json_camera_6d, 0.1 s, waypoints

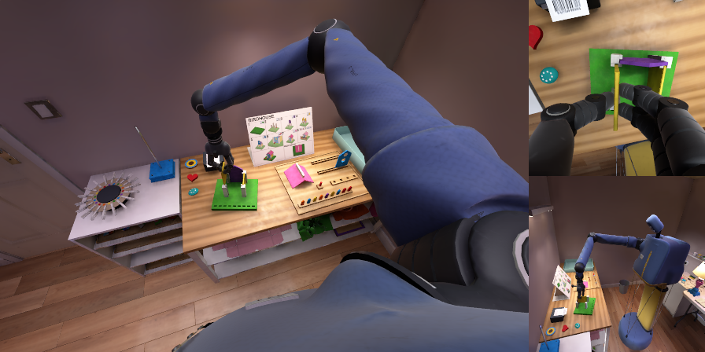R -205 -38 960, 2 64 77, 100 1 -3, 1, tips 0 -13 176, 15 9 178, -15 11 177. Base. Head -22 50. Camera 910, 0 -64 -77
{"arm": {"position": [-0.205, -0.038, 0.960], "rotation": [0.029, -0.771, 0.636, 0.999, 0.011, -0.032], "gripper": 0.001, "thumb": [0.000, -0.013, 0.176], "index": [0.015, 0.009, 0.178], "middle": [-0.015, 0.011, 0.177]}, "base": [0.000, 0.000, 0.000], "head": [-0.382, 0.872]}

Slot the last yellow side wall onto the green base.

{"arm": {"position": [-0.206, -0.019, 0.983], "rotation": [0.027, -0.771, 0.636, 0.999, 0.008, -0.033], "gripper": 0.000, "thumb": [0.000, 0.000, 0.170], "index": [0.015, -0.001, 0.173], "middle": [-0.015, 0.001, 0.173]}, "base": [0.000, 0.000, 0.000], "head": [-0.378, 0.865]}
